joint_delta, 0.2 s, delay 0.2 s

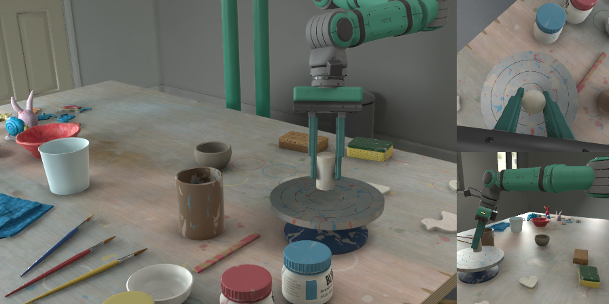R joints 7 88 90 74 105 74 -41, 651 -534 135, 25 -23 -94, -67 -74 0, 35. Camera 1467 -1237 581, -81 48 -35, 52 85 -4

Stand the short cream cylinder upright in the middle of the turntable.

R500495504497506494500494
